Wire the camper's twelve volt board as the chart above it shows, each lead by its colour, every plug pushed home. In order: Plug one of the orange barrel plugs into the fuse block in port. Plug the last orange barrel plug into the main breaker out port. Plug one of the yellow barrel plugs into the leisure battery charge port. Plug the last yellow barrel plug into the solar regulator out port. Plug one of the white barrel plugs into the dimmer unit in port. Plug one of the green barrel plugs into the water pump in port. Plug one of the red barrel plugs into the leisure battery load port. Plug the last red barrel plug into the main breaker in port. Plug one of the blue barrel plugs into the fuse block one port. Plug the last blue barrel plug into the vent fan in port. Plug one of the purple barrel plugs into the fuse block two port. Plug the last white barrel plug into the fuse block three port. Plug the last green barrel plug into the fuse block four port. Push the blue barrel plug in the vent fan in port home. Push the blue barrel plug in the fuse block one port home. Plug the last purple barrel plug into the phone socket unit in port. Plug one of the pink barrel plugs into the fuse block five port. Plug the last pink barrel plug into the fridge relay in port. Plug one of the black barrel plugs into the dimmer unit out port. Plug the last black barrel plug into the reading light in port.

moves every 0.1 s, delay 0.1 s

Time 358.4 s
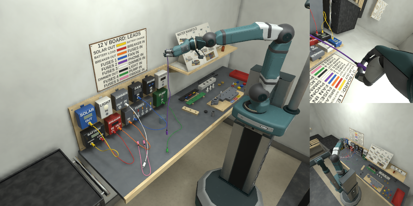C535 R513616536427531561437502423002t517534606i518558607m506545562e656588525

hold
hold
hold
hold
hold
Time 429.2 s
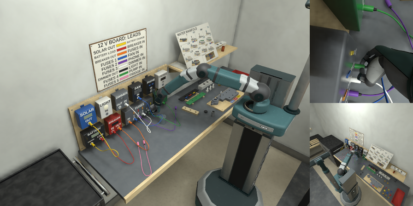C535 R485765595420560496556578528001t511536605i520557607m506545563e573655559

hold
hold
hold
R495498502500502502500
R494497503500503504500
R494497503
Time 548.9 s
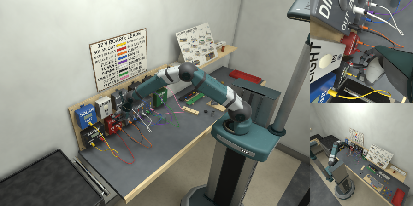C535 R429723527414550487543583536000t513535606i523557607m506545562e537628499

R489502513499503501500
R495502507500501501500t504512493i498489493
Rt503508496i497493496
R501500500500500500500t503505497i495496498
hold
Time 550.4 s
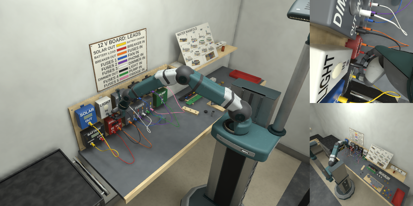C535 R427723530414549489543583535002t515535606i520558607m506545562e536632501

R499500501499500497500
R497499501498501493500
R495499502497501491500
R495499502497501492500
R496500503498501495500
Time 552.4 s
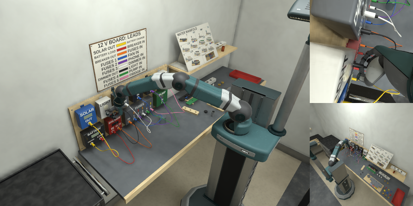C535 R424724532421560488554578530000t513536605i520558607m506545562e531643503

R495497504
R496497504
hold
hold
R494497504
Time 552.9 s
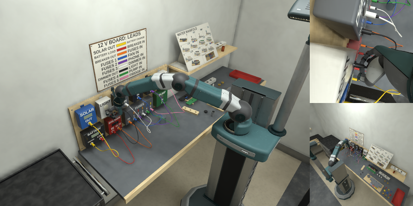C535 R424724533421560489554578530000t512536605i520558607m506545562e531643503

hold
R494497504500500501500
Rt505511495
hold
hold
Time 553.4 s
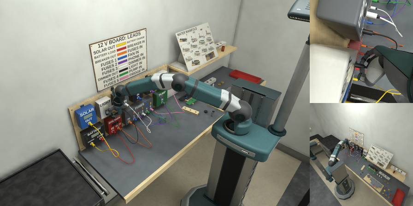C535 R423723533420560489554578530000t512537605i521558607m506545562e531644503

hold
R496499502
R496499503
R496498503
hold
hold
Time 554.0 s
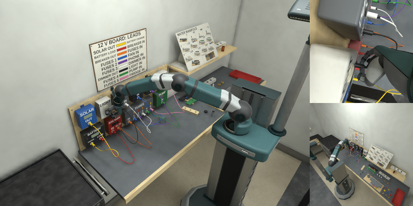C535 R423723533420560489554578530000t512536605i520558607m506545562e531644503

R496498502t503506498i500492496
R497498501t499500500i500499500
R498499500t500498500i500502500
R499499500t500496501i500504500
R502497501t501489500i499510500m500499503
R508493501500500500500t501479503i497521501m500499507
R516487498t502484502i497517501m500498507
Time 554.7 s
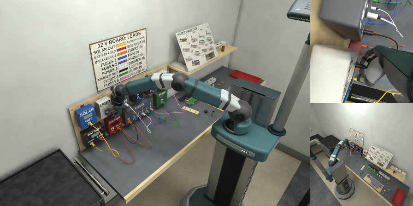C535 R423722534420559489554579530012t512528606i520566608m506544564e532641503

R522484495t503490502i497509501m500500506
R525483489t503497501m500500505
R525484484500499499500
R523486482500498499500i499500500m500500503
R521489482500497499500
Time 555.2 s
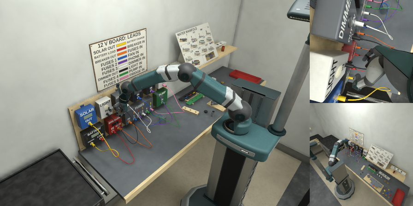C535 R435714529420559488554579531032t515514608i516580609m506543573e541624499

R523490478501495499500
R527489473502492499500
R534486466503486499500
R539482461505479498500
R541481459507475498500
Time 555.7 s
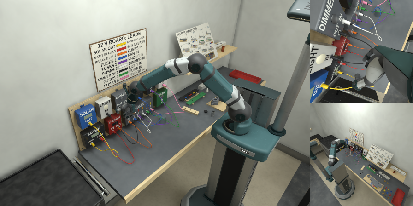C535 R450708514423560477548577542032t515514608i515579609m506543574e554608492

R541481459507474498500
R536483464506477498500
R529486469505480498500
R520491478504485499500
R512494486502491499500
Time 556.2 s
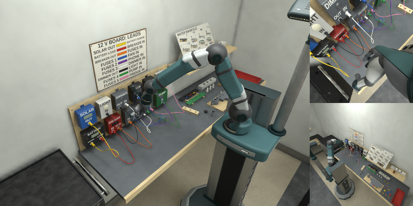C535 R470699494440566455526569567032t515514608i515579609m506543574e570597486

R505497493501496499500
hold
hold
hold
R500500499
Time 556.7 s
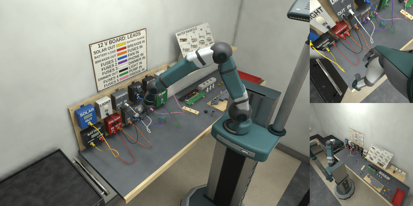C535 R471698492442567454524569569032t515514608i515579609m506543574e571596485

hold
hold
hold
hold
hold
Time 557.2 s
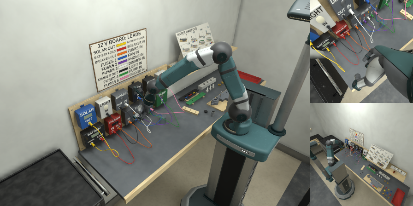C535 R472698492442567454524569569032t515514608i515579609m506543574e571596485

hold
hold
hold
hold
hold
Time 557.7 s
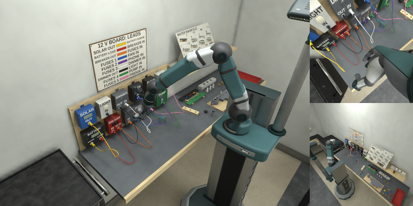C535 R472698492442567454524569569032t515514608i515579609m506543574e571596485

done
